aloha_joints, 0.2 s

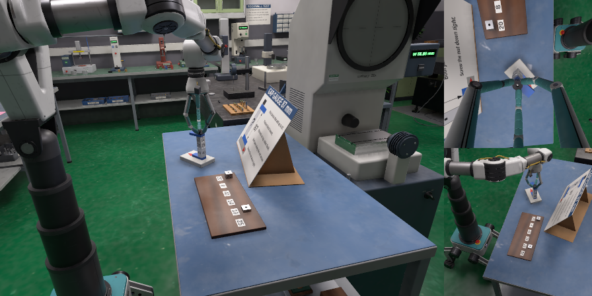R joints 98 -3 -116 69 -72 69 101, 501 171 141, 0 0 -100, -83 55 0, 16, tips 0 -16 199, 13 6 199, -11 8 199. Torso joints 472. Base. Camera 422 -883 498, 14 91 -38, 99 -17 -3
[1.716, -0.060, -2.021, 1.207, -1.261, 1.207, 1.765, 0.09, 0.000, -0.016, 0.199, 0.013, 0.006, 0.199, -0.011, 0.008, 0.199, 0.472, 0.000, 0.000, 0.000]

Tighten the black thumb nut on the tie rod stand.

[1.724, -0.064, -2.036, 1.204, -1.242, 1.197, 1.992, 0.07, 0.000, 0.006, 0.191, -0.015, -0.006, 0.187, 0.006, -0.016, 0.188, 0.472, 0.000, 0.000, 0.000]
